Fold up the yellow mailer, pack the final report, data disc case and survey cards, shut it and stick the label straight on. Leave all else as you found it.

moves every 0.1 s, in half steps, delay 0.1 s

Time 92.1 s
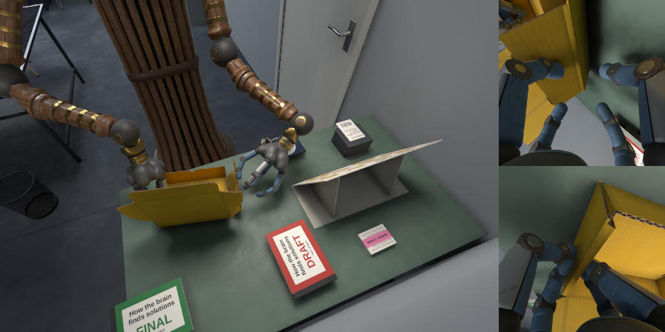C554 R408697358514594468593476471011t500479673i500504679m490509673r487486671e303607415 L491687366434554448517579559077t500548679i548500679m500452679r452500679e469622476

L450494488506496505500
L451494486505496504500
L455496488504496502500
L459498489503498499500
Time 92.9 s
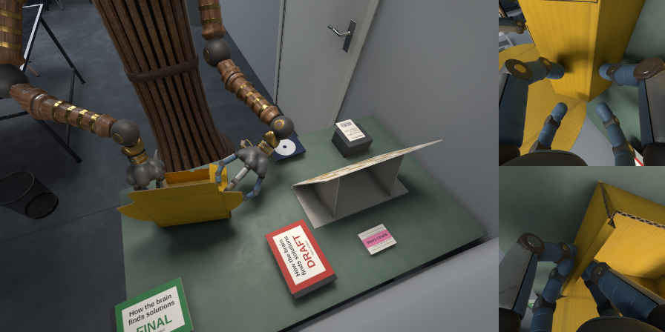C554 R408697358514594468593476471011t500479673i500504679m490509673r487486671e303607415 L474685362435555448511574566077t500548679i548500679m500452679r452500679e461625481

hold
hold
hold
L490502498503502488500
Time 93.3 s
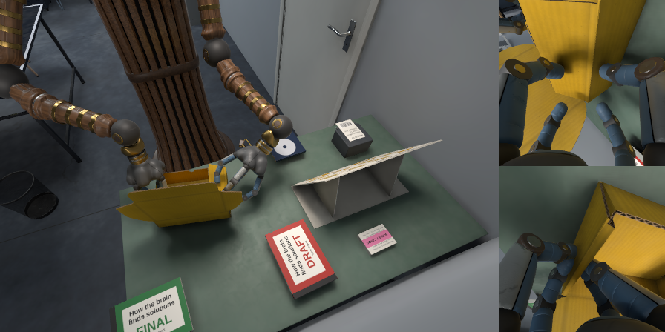C554 R408697358514594468593476471011t500479673i500504679m490509673r487486671e303607415 L474685361435556448511574566076t500548678i548500679m500452679r452500679e461625482

L483502494506504474500t500500501i500501500
L479502493509504467500
L478506494510504465500
L476510495509504458500
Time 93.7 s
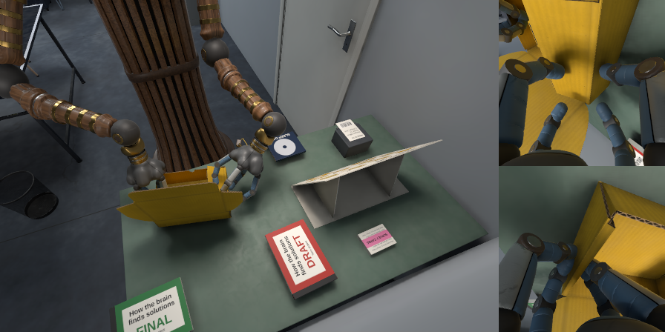C554 R408697358514594468593476471011t500479673i500504679m490509673r487486671e303607415 L472686361444568452524568569076t500548679i547500679m500452679r452500679e459626483

L476514495508502449500
L475516497507500446500
L477518498507498446500i502500501
L481518498506498450500
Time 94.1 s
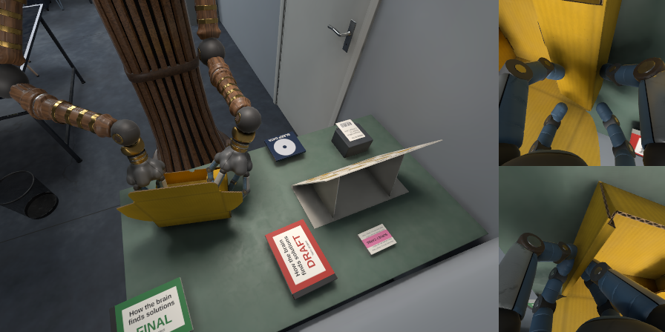C554 R408697358514594468593476471011t500479673i500504679m490509673r487486671e303607415 L468689360471586459547551572076t500548679i546500678m500452679r452500679e454628487

L487518499504500458500i503501501
L491514500503500475500i503502501
Li503503501
hold
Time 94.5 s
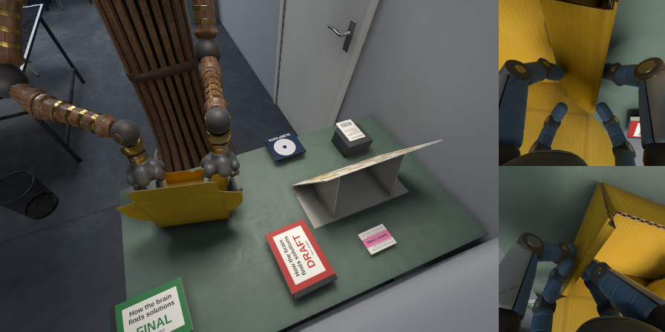C554 R408697358514594468593476471011t500479673i500504679m490509673r487486671e303607415 L466691360497592462559532574077t500548679i547498678m500452679r452500679e451628489

Li503503501
R499518502501504498500t500512493i464497473m507474482r521506486 L501504503498500499500i503504501
R499504502493508497500t500504498i487499493m503490495r507504497 L506504505491500496500
R500490500485514495500t500499500i501500500m500500501r499500500 L510502507485498495500t500498499
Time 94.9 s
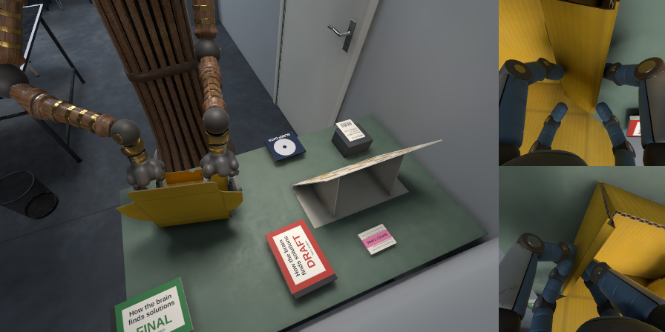C554 R408697358514594468593476471011t500479673i500504679m490509674r487486671e303607416 L466691360498592461560532574077t500549679i547499678m500452679r452500679e451628489

R500488500479518493500t500499500i503500499m500501500 L513500510481498493500i503504501
R499490502477518492500t500499499i506500500m499501499r498500499 L514498513479500493500t500499500
R500492504477516493500t500499499i500500496m498501498 L513500515477500492500t500501500i502503501
R499494502477516493500t500493501i505498497m499506499r493503502 L514502513479500493500
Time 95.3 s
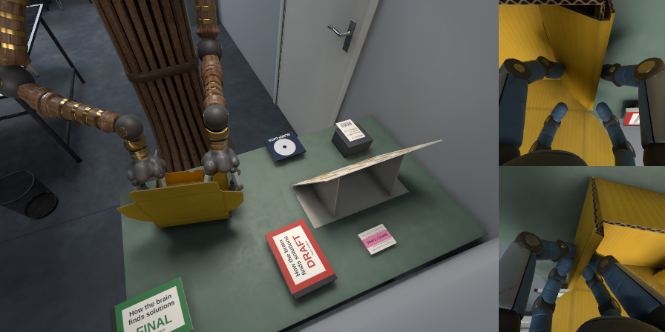C554 R408695357514588455588468465018t500476673i506504681m492513676r485486671e302612423 L468691360502587450561538570075t500547678i550500679m500452679r452500679e452631499

R497496501478516494500t500481504i519496497m503522501r483508505 L516502512479500493500i499503500
R497496501478516494500t500470505i534495498m505532502r476510506 L516502512479500493500i497504499
R498498504478516494500t500474504i540494494m507533502r475509505 L516502512480500491500i495504499
R496498505478516494500t500487502i542494493m504518502r483506503 L517500510480500491500i494503499
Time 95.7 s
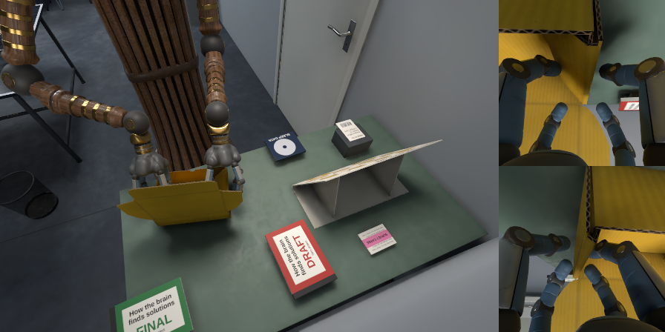C554 R408694356512579439582458461054t500458677i524504678m495531676r470493675e303616431 L471691362506578438563546563076t500548679i553500680m500452679r452500679e454633509

R488500503486510498500t500499501i531494495m502506502r490504502 L520502509i494503499
R477500498t500504500i519496498 L525506507495500497500i494503498
R476504495t500505500i507496501 L527510504i494503498
R476508495t500504500i499497503m501499500 L526512506i494503498
